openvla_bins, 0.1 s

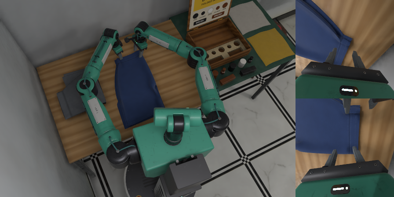R -65 -304 1748, -14 52 85, -56 -74 36, 52. L -193 -288 1743, 11 41 91, -56 -73 40, 52. Base. Camera 1559, 3 -41 -91

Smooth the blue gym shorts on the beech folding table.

127 122 133 126 131 134 121 130 127 130 129 132 134 121 128 128 128
